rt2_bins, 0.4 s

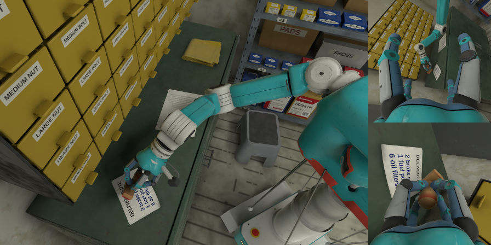R 650 -285 893, 70 12 -71, 62 -61 50, 10, tips 0 -13 121, 10 0 119, 0 11 120, -13 0 120. L 446 106 1044, -20 -98 -7, -92 21 -32, 126, tips 0 73 123, 73 0 123, 0 -73 123, -73 0 123. Camera 666 -7 1545, -30 -50 -81, -89 45 4

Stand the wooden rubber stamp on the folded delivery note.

0 129 132 121 118 180 127 255 128 128 128 129 127 127 128 128 128 128 128 128 128 128 128 128 128 128 0 128 128 128 128 128 128 128 128 128 128 128 128
